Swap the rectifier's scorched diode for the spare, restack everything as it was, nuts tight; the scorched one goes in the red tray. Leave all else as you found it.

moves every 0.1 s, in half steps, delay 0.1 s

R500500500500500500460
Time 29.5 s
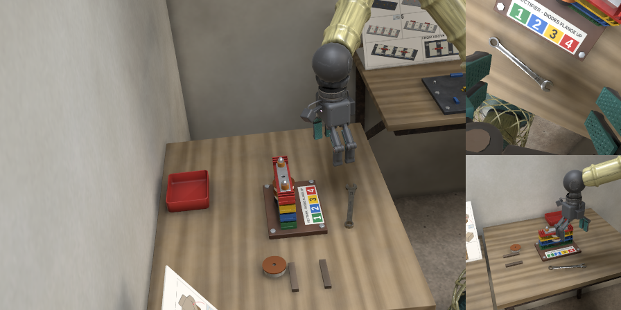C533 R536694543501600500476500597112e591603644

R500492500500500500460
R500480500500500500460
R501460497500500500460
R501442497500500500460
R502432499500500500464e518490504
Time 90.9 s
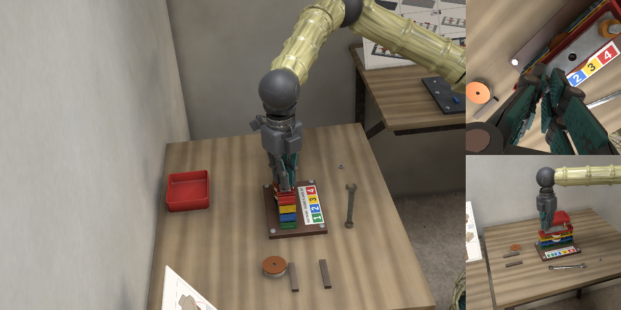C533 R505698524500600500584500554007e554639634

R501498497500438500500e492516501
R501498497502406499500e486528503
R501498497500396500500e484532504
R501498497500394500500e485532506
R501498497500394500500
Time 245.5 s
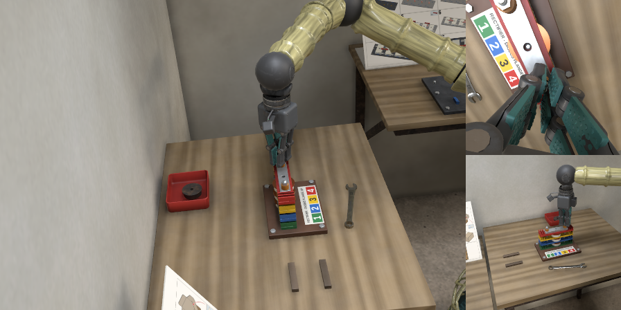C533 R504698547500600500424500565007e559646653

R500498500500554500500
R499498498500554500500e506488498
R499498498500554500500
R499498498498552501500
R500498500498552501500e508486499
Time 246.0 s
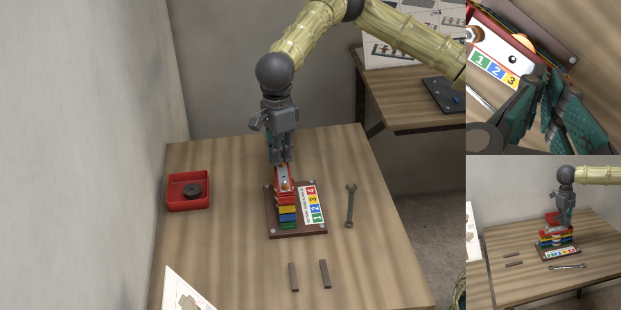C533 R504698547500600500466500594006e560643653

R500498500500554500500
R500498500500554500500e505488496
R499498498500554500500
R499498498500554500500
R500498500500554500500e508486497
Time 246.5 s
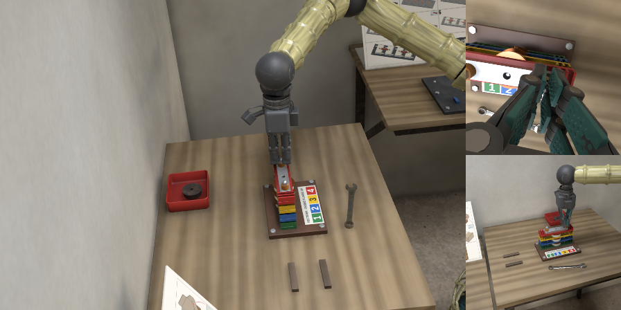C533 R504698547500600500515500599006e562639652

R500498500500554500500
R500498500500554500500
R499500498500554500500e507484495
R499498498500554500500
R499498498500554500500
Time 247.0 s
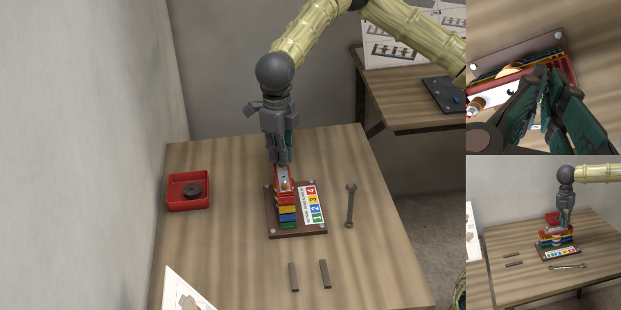C533 R504698547500600500561500579006e564635651

R500498500500554500500e509484495
R500498500500554500500
R500500500500554500500e509484495
R499500498501556502500
R499500498501556502500e510482492
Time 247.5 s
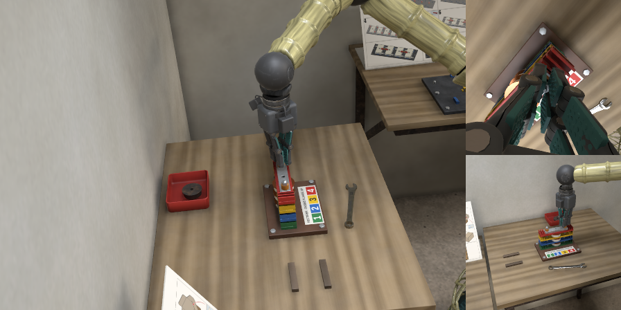C533 R504698547501600500592499540006e566630649

R499500498500554500500
R500498500500554500500
R500500500498554501500e511480494
R500500500500556500500
R500500500500546500500e507484491
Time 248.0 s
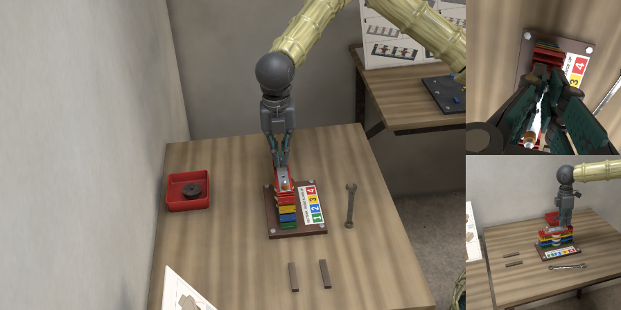C533 R504698547500600500600500491007e569625647

R499500498500492500500
hold
hold
hold
R500500500
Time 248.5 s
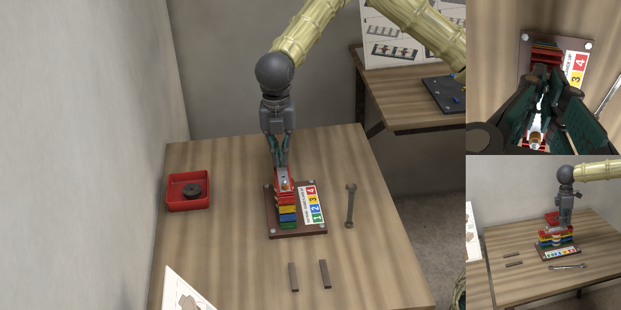C533 R504698547500600500599500487007e570624646

R500500500500504500500
R500500500500516500500
R500500500500528500500e504492494
R500502500500534500500
R500502500500536500500e513474484
R500502500500528500500
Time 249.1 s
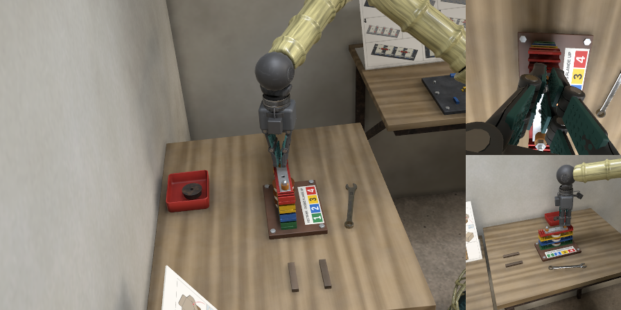C533 R504698547500600500597500476007e570623646

hold
hold
R500502500500474500500
R500502500500442500500e488522513
R500502500500454500500
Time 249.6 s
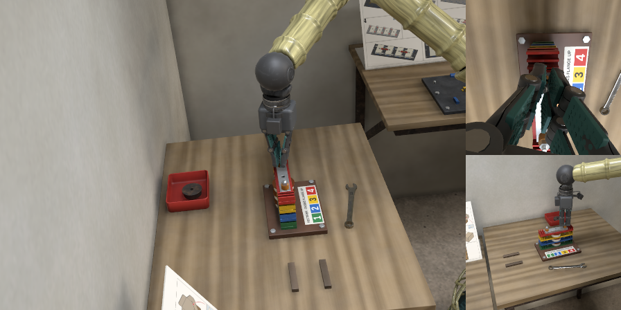C533 R504698547500600500598500478007e571621645

hold
hold
hold
R500502500500498500515
hold
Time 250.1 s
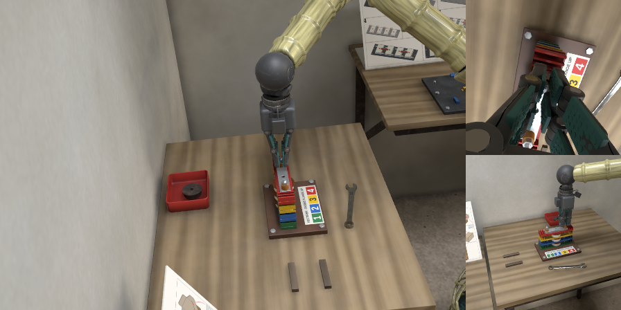C533 R504698547500600500600500498007e570623646

hold
hold
R501490497501496502500
R500476496501490502500
R501472491500466500500e494508500
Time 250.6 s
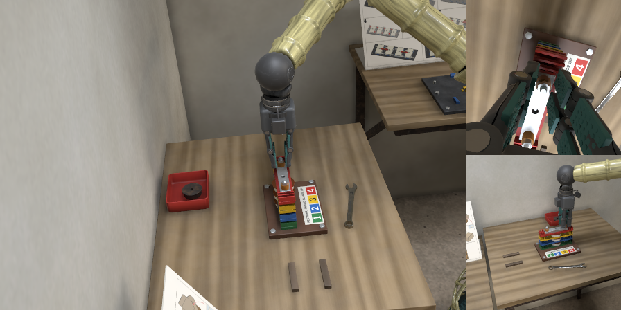C533 R504698547500600500600500500022e570623646

R502482482500428500500e481524501
R501494478502402499500e476532498
R500496477502394499500e475532494
R502496476500396500500e475530494
R502496478500394500500e475530494
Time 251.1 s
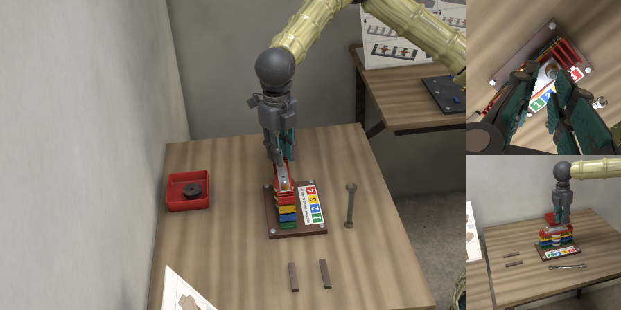C533 R504694543500600500578500563022e566629645

R502496478500394500500e476530492
R502498476500394500500e477530489
R502500476501396502500e477530489
R500500477501394502500e476528487
R500500477500394500500e478528487
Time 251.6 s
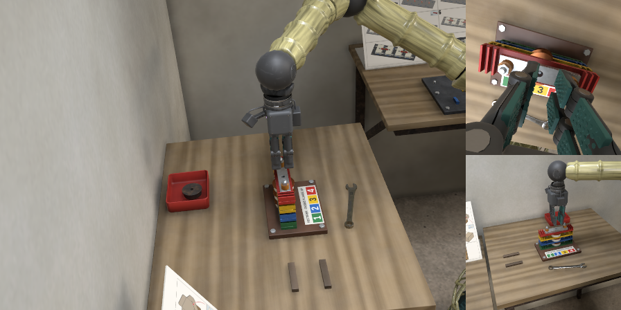C533 R505693537500600500490500599022e559637643

R502500476502394499500e479528484
R502502476502394499500e479528484
R502502476500394500500e480526486
R502504476500394500500e480528486
R502504478501394502500e482528485
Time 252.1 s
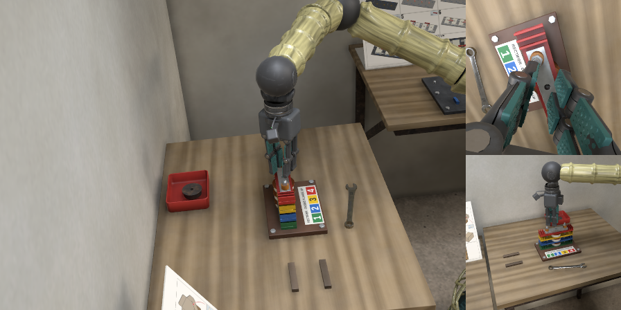C533 R505693530500600500411500545022e554644639

R500506477501396502500e484524485
R502508476500396500500e483524483
R502514482500420500500e485526488
R501524491500460500500
R499520498500488500500
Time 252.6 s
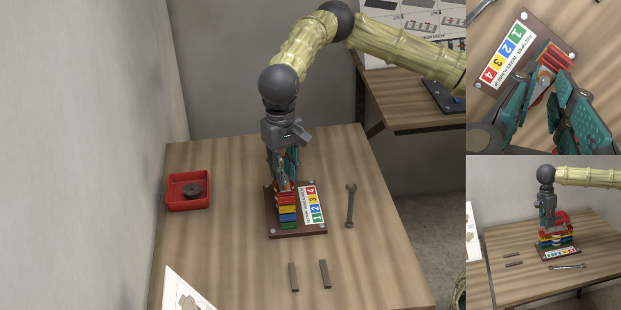C533 R505696524500600500410500456022e549651635

R500510500
hold
R502500499500500500500
hold
R500498500500500500478
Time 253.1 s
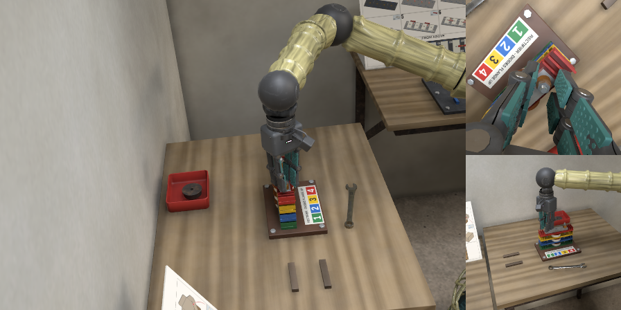C533 R505699524500600500413500451022e548653635

hold
hold
hold
R502500499500522500500
R502500499500562500500e504488500
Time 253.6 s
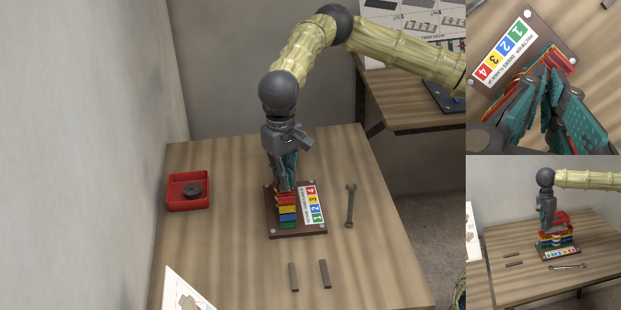C533 R505698524500600500412500452007e548653635

R502500499500592500500
R500500500500600500500e510474498
R500500500500602500500
R500500500499602498500e512476498
R500500500500586500500
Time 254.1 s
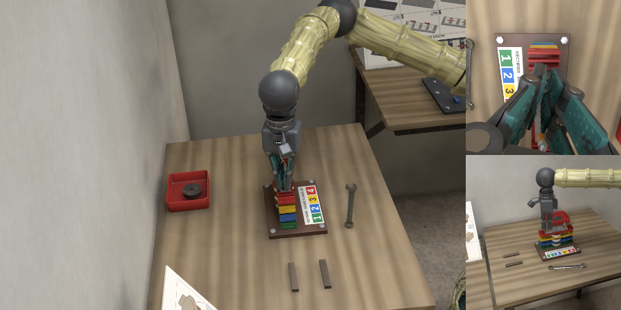C533 R505698524500600500406500535006e551647635

R500500500500560500500e506486498
R500500500500542500500
R500500500500536500500
R500500500500536500500
R500500500500536500500e504494499
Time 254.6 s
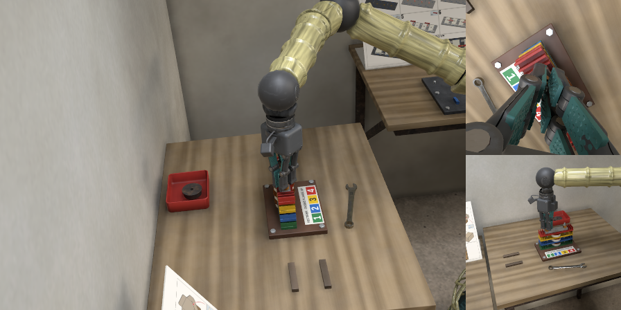C533 R505698524500600500433500575006e553643634

R500500500500534500500
R500500500500534500500
R500500500500536500500
R500500500500536500500e504492499
R500500500500534500500
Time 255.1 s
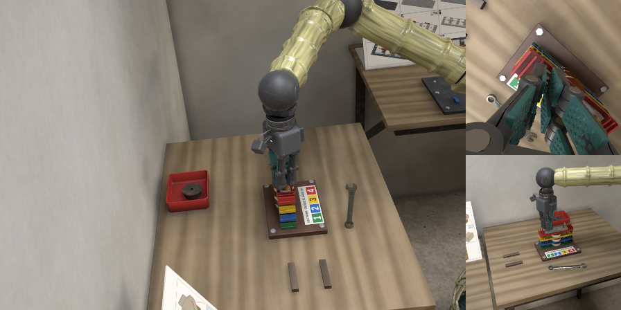C533 R505699524500600500460500592006e554640634

R500498500500534500500
R500498500500536500500
R500498500500536500500e504492499
R500498500500536500500
R500498500500536500500
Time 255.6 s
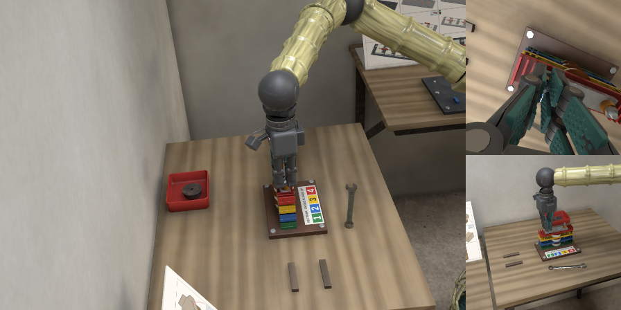C533 R505699524500600500490500599007e555638633

R500498500500536500500
R500498500500534500500e506490498
R500498500500540500500
R500498500500550500500e507486495
R502498499500556500500
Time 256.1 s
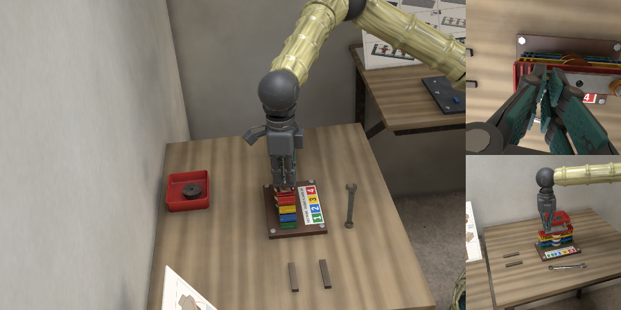C533 R505699524500600500524500597007e557634632

R502498499500556500500
R502498499500556500500e511482494
R500498500500558500500
R500498500500558500500e510480492
R500498500500558500500
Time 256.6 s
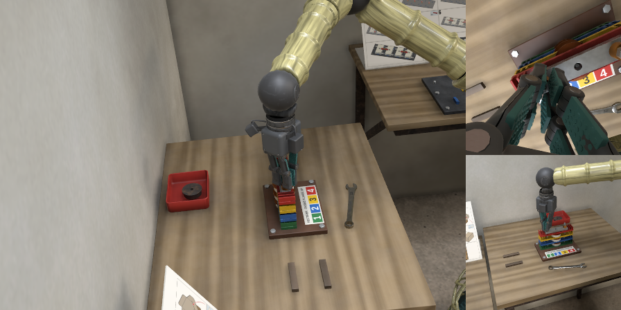C533 R505699524500600500569500573007e559629630

R500498500500550500500
R500498500500534500500e507490495
R500498500500524500500
R500498500500522500500
R500498500500522500500
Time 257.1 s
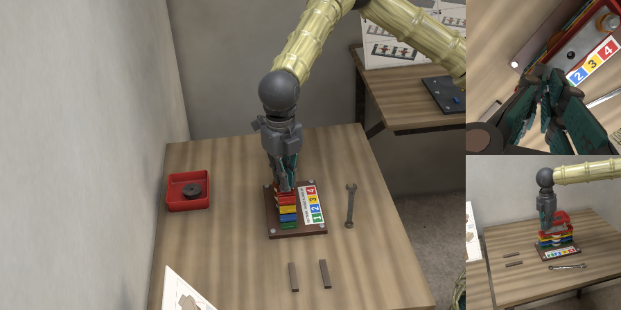C533 R505699524500600500589500546007e561626629

R502500499500498500500
hold
hold
hold
hold
R500500500500514500500
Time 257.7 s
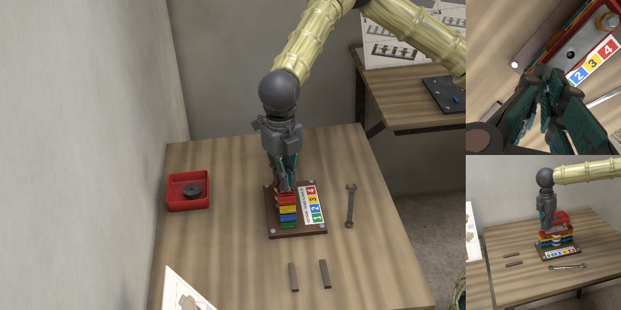C533 R505699524500600500588500547007e562625629

R500500500500526500500e503496497
R500500500500534500500
R500500500500536500500
R502500499500528500500
hold
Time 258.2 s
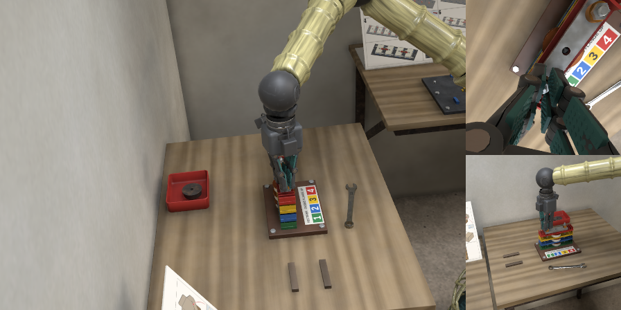C533 R505699524500600500595500531007e563624628

hold
R500500500499474498500e490516508
R500500500499440498500
R500500500500454500500e489520510
hold
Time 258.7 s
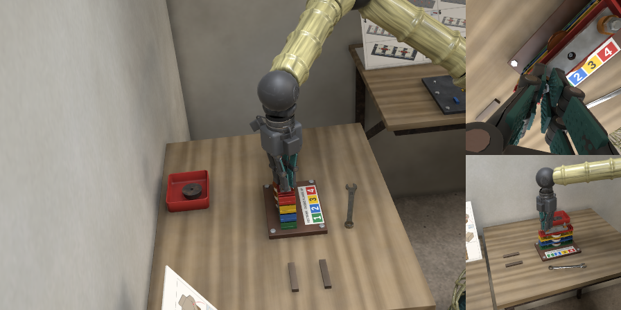C533 R505699524501600500584500554007e562626629

R502502499500496500500
hold
R502502499500500500540
R500502500500500500540
R500502500500500500540
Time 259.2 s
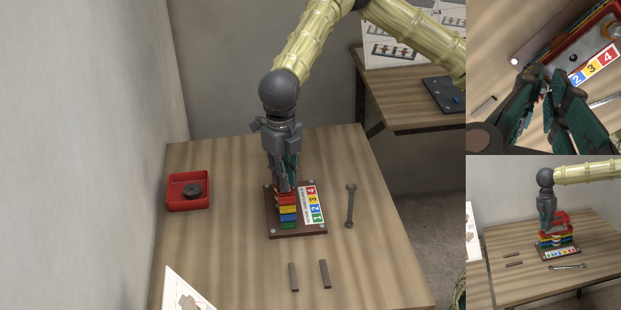C533 R505699524500600500583500556022e561627630

R500500500500500500540
R502498499500500500540
R502498499500500500524
hold
hold
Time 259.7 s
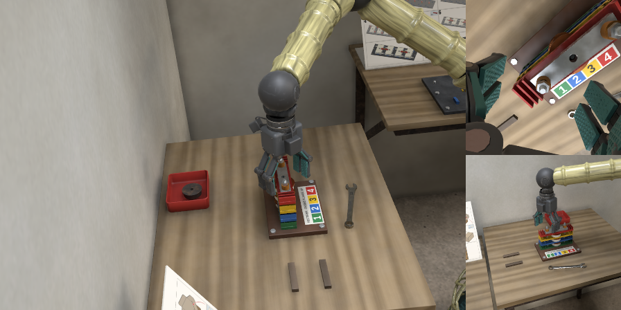C533 R505699524500600500583500556090e561627630

R499498498
R501486497
R504472499500496500500
R513452501500482500500
R525438504500464500500e511490513
R541430506500442500500e511496524
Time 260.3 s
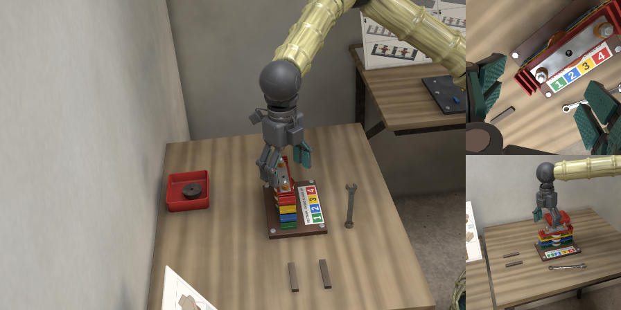C533 R507691525500600500577500564090e563625630

R554430508500424500500e510498528
R558434506502420499500e510500526
R553442504502426499500e507500519
R537458503502446499500e505500513
R524474502500466500500e503500508
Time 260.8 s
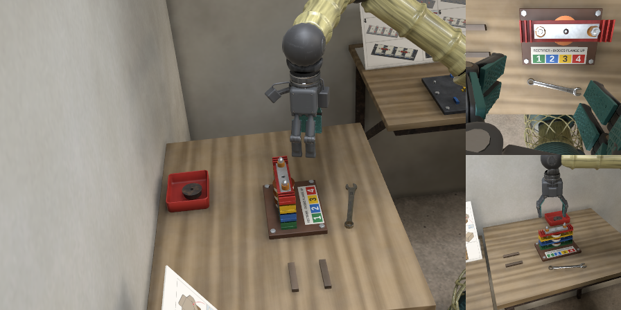C533 R520674526500600500521500598090e565624637

R511488500500482500500
hold
R500500500
hold
hold
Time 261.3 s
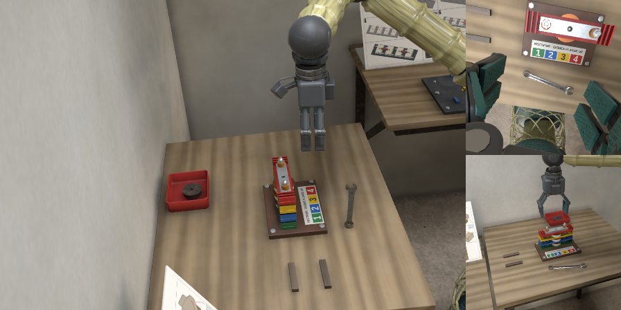C533 R522671527500600500509500600090e566624638

hold
hold
hold
hold
hold
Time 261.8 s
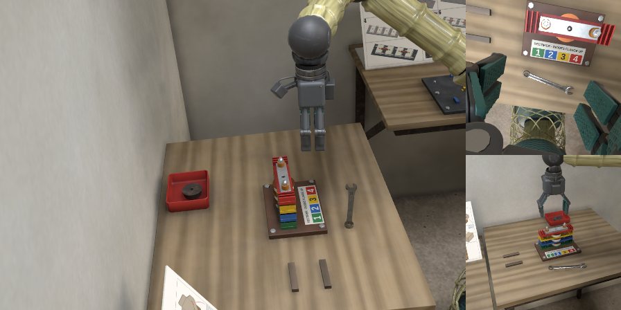C533 R522671527500600500510500600090e566624638

done
